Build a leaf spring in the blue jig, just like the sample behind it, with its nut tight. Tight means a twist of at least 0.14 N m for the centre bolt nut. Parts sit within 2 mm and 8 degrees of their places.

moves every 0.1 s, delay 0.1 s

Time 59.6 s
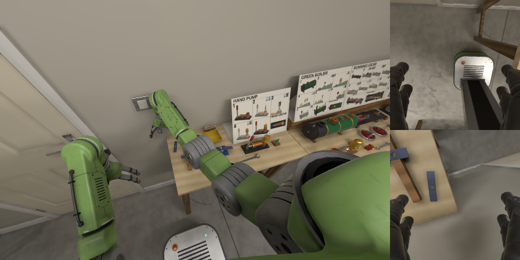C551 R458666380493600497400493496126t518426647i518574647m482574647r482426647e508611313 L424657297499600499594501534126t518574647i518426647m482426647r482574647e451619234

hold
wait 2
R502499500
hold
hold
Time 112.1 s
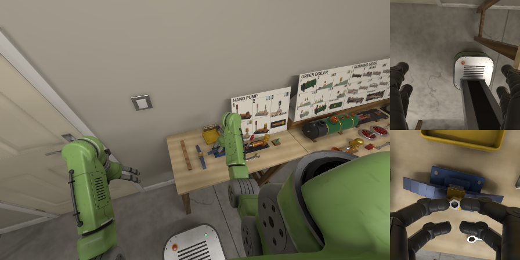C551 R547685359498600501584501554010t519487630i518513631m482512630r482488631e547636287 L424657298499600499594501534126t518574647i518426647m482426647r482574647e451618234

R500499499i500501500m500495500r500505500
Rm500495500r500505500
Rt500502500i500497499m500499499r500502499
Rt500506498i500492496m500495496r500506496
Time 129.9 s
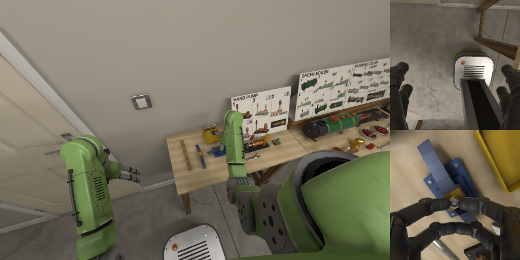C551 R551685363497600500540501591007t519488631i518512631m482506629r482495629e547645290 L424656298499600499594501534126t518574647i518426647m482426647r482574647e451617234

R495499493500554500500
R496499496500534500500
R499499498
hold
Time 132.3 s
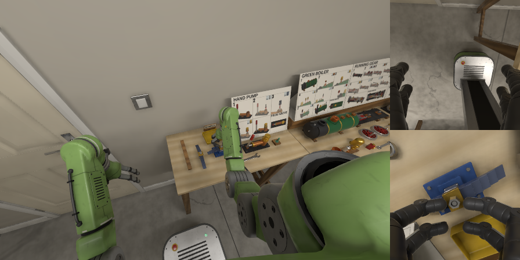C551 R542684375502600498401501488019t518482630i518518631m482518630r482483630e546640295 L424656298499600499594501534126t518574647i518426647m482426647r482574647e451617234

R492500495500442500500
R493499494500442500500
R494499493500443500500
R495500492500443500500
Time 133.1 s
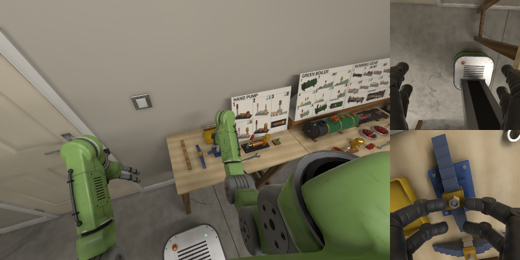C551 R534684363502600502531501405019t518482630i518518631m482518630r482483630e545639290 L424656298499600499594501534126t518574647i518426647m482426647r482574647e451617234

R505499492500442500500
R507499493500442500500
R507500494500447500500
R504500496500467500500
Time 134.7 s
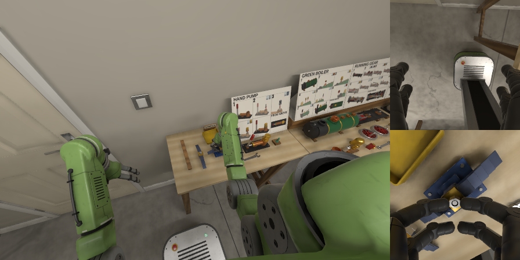C551 R539685358500600503593501464013t518485631i518514630m482509630r482493630e546637286 L424656298499600499594501534126t518574647i518426647m482426647r482574647e451617234

R500499500500504500500m500496500r500503500
R498499501500522500500t500501500m500498500r500501500
R495499502500541500500t500506498i500493497m500494496r500507496
R494499504500550500500t500511495i500486493m500487492r500514491
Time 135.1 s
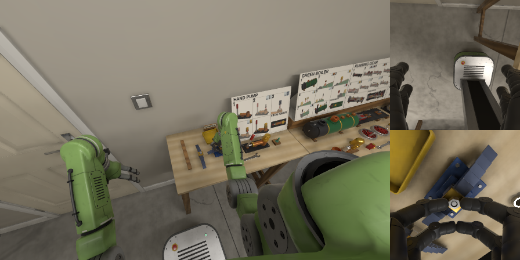C551 R537685360501600503577501436011t518486631i518513630m482507630r482495631e545638287 L424656298499600499594501534126t518574647i518426647m482426647r482574647e451617234

R495499505500552500500t500513492i500482489m500483487r500518486
R497499506501552500500i500483490m500483489r500517488
R499499507501552500500t501513492i500482490m500483489r500517488
R501499507500552500500
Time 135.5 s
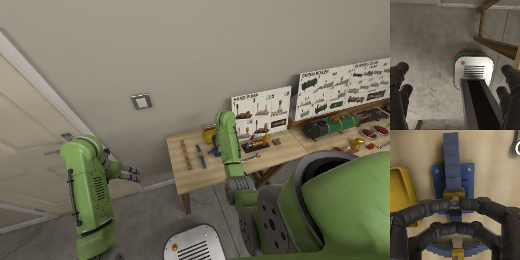C551 R534685365503600502509502400008t518488631i518512630m482506629r482496630e545639290 L424656298499600499594501534126t518574647i518426647m482426647r482574647e451617234

R502499507500552500500
R504499506500552500500
R505500505500552500500
R506500504501552500500
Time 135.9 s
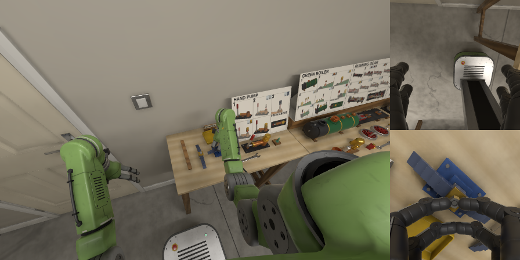C551 R536685372503600499435501424008t519488631i518512630m482506629r482496630e545640294 L424656298499600499594501534126t518574647i518426647m482426647r482574647e451617234

R507499502501549500500
R505499500500530500500
R502500499500510500500
hold
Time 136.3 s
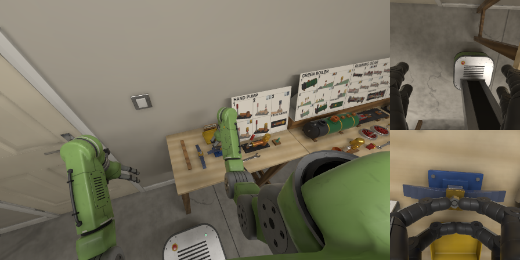C551 R540684374502600498408502461008t519488631i518512630m482506629r482496630e545640295 L424656297499600499594501534126t518574647i518426647m482426647r482574647e451617234

R500500498500500500500
R500500499500503500500t499514491i501480487m500481487r500520486
R503500499500517500500t499515489i501478485m500479485r500522484
R505500500500532500500t500516489i501477484r500522483
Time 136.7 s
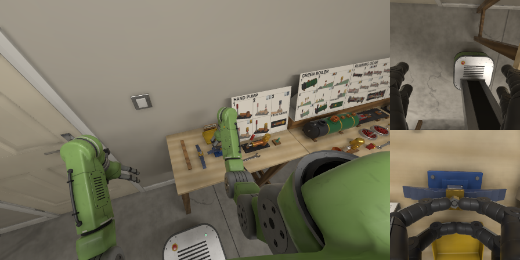C551 R540685374502600498404501472008t518488631i518512630m482507629r482496630e546640295 L424656298499600499594501534126t518574647i518426647m482426647r482574647e451617234

R506500499500540500500i501477484m500478484
R507500498501538500500i501477484
R504500497501524500500
hold
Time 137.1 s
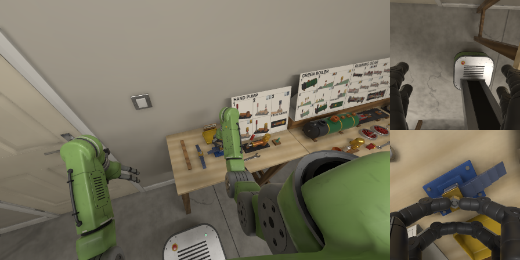C551 R545685375501600498402501522008t519488631i518512630m482507629r482496630e546641295 L424656297499600499594501534126t518574647i518426647m482426647r482574647e451617234

hold
hold
R503500496500524500500
R506500495500544500500
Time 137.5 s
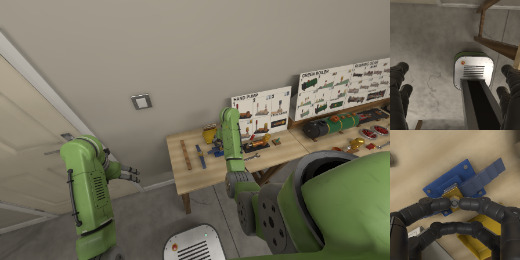C551 R546685374500600498407501537008t519488631i518512630m482507629r482496630e547641295 L424656297499600499594501534126t518574647i518426647m482426647r482574647e451617234

R504500496500532500500
R501500497500512500500
Rt499516489i501477484
Ri501477484
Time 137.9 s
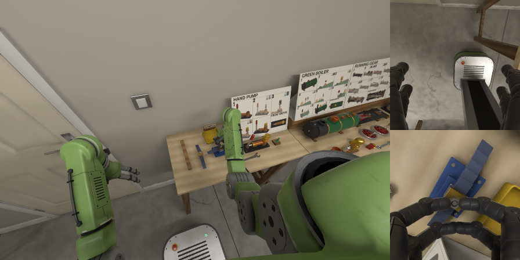C551 R548685373499600498422501562008t519488631i518512630m482507629r482496630e547642295 L424656298499600499594501534126t518574647i518426647m482426647r482574647e451617234

R500500498500502500500i501477484
R501500496500517500500i501477484
R502500495500530500500i502477484
R502500496500523500500i502477484
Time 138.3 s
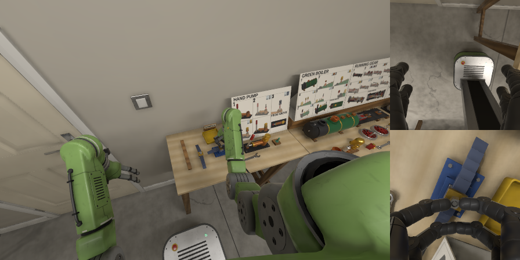C551 R550685371499600498438501578008t518488631i518513630m482507629r482496630e547642294 L424656298499600499594501534126t518574647i518426647m482426647r482574647e450617234

Ri501477484
R500500499500502499500i501477484
Ri501476484
Rt501512492i501481489m500483489r500517488
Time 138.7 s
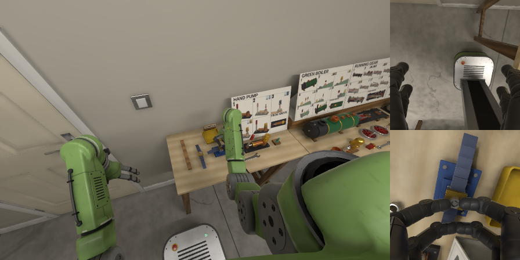C551 R550685371499600498444501583008t518488631i518513631m482507630r482496630e547642294 L424656298499600499594501534126t518574647i518426647m482426647r482574647e451617234

Rt500504498i500493497m500493497r500507497
R499499499t500499500i500500501m500500501r500500501
R499498498t500499500i500501500m500501500r500499500
R499496498t500498500i500502500m500501499r500499499
R500489499t500498499i500503499m500502498r500498498
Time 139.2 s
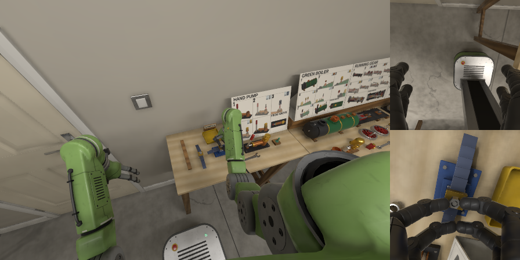C551 R550684371499600497444502583012t518486632i518514631m482508631r482494631e547642294 L424656298499600499594501534126t518574647i518426647m482426647r482574647e450617234

R500480499t500495499i500506499m500507499r500494499
R500471498t500491499i500510500m500512500r500484500
R500467498t500487501i500514500m500517501r500480501
R500471499t500491501i500510500
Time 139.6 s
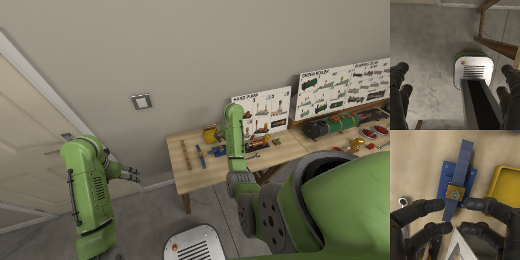C551 R550673370499600498444501583030t518477631i518523631m482519630r482482631e547639296 L424656298499600499594501534126t518574647i518426647m482426647r482574647e451617234

R500479500i500505500r500491500
R500488499
hold
Rt500500499m500501500r500499500
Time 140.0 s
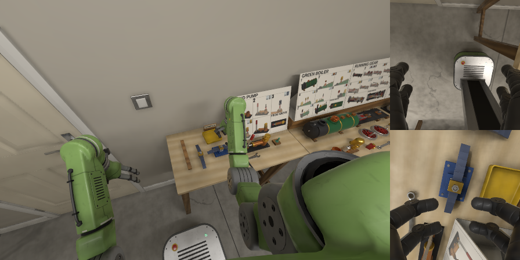C551 R550667371499600498444501583040t518472632i518528631m482527630r482473631e547633296 L424656298499600499594501534126t518574647i518426647m482426647r482574647e451617234

hold
hold
hold
hold
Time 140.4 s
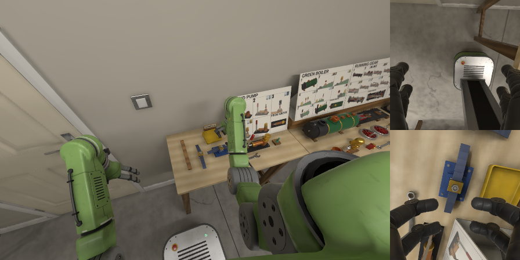C551 R550667371499600498444501583040t518472631i518528631m482528630r482472631e547633296 L424656298499600499594501534126t518574647i518426647m482426647r482574647e451617234

hold
hold
hold
hold
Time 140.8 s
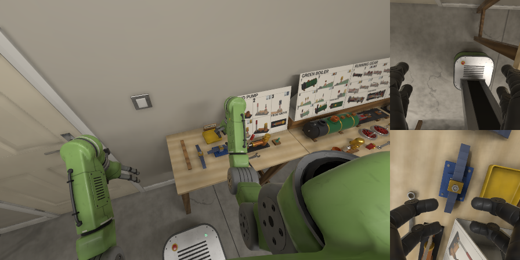C551 R550667371499600498444501583040t518472631i518528631m482528630r482472631e547633296 L424656298499600499594501534126t518574647i518426647m482426647r482574647e451617234

done
